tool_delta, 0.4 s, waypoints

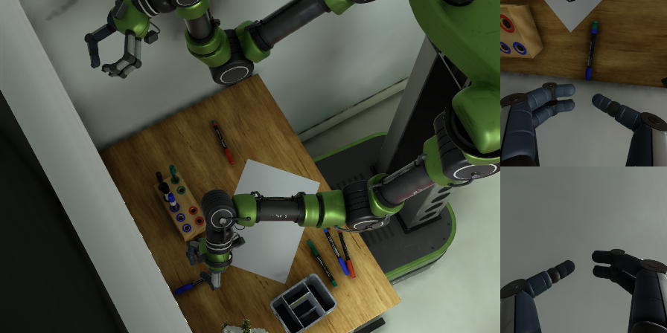R -303 1307 700, -49 26 -83, 78 -31 -55, 22, tips 0 -20 130, 12 19 130, -12 19 130. L -146 1844 437, -39 91 -9, 42 9 -90, 22, tips 0 20 129, 12 -19 131, -12 -19 130. Base. Camera 1962, -1 93 36, 100 1 0

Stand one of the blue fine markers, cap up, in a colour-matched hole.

R560480517500500500501t500500500i500500500m500501500 L522508569497512500499t500499500i500500500m500500500 B500500500
